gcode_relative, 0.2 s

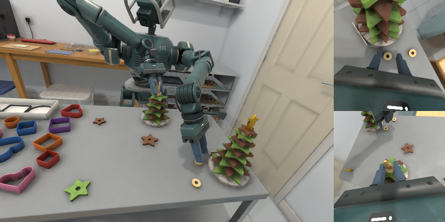R 421 18 946, 64 31 -70, 43 -90 0, 25. L 688 143 846, 33 34 -88, 73 -68 1, 40. Base. Camera 1021 -86 1205, -84 22 -50, 17 98 15

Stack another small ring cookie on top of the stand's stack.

T1 G91 G1 X0.2 Y0.4 Z-3.1 A0.0 B0.0 C0.0 S39.6
